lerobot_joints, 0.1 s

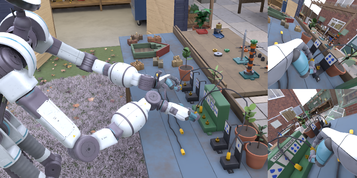R joints 54 10 -41 83 -34 -69 141, 908 -57 81, 85 27 -46, 30 -95 0, 2, tips 24 41 133, 27 71 135, 9 56 79. L joints 62 36 -57 89 -15 -69 155, 906 253 82, 85 -22 -48, -26 -97 0, 2, tips 24 -41 133, 27 -71 136, 9 -56 79. Torso joints 483. Base. Camera 468 -1301 954, 8 87 -48, 99 -11 -4
{"right_j1.pos": 53.5, "right_j2.pos": 10.4, "right_j3.pos": -41.2, "right_j4.pos": 83.3, "right_j5.pos": -34.2, "right_j6.pos": -69.0, "right_j7.pos": 141.2, "right_grip.pos": 2, "right_thumb_x.pos": 24.5, "right_thumb_y.pos": 41.0, "right_thumb_z.pos": 133.2, "right_index_x.pos": 27.0, "right_index_y.pos": 71.3, "right_index_z.pos": 135.4, "right_middle_x.pos": 8.9, "right_middle_y.pos": 56.0, "right_middle_z.pos": 78.5, "left_j1.pos": 62.3, "left_j2.pos": 36.1, "left_j3.pos": -57.1, "left_j4.pos": 89.3, "left_j5.pos": -15.5, "left_j6.pos": -68.7, "left_j7.pos": 155.4, "left_grip.pos": 2, "left_thumb_x.pos": 23.9, "left_thumb_y.pos": -41.2, "left_thumb_z.pos": 133.0, "left_index_x.pos": 27.0, "left_index_y.pos": -71.2, "left_index_z.pos": 135.6, "left_middle_x.pos": 8.6, "left_middle_y.pos": -55.7, "left_middle_z.pos": 78.7, "t1.pos": 482.7, "forward.pos": 0.0, "left.pos": 0.0, "turn_left.pos": 0.0}

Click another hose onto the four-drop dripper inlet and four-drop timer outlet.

{"right_j1.pos": 53.4, "right_j2.pos": 10.3, "right_j3.pos": -41.1, "right_j4.pos": 83.0, "right_j5.pos": -34.3, "right_j6.pos": -68.7, "right_j7.pos": 141.3, "right_grip.pos": 0, "right_thumb_x.pos": 25.3, "right_thumb_y.pos": 46.2, "right_thumb_z.pos": 131.1, "right_index_x.pos": 28.0, "right_index_y.pos": 65.3, "right_index_z.pos": 132.4, "right_middle_x.pos": 8.9, "right_middle_y.pos": 55.1, "right_middle_z.pos": 79.2, "left_j1.pos": 62.1, "left_j2.pos": 35.9, "left_j3.pos": -57.1, "left_j4.pos": 88.9, "left_j5.pos": -15.8, "left_j6.pos": -68.6, "left_j7.pos": 155.6, "left_grip.pos": 0, "left_thumb_x.pos": 25.9, "left_thumb_y.pos": -47.2, "left_thumb_z.pos": 131.0, "left_index_x.pos": 28.0, "left_index_y.pos": -65.2, "left_index_z.pos": 132.6, "left_middle_x.pos": 8.6, "left_middle_y.pos": -55.7, "left_middle_z.pos": 77.7, "t1.pos": 482.9, "forward.pos": 0.0, "left.pos": 0.0, "turn_left.pos": 0.0}
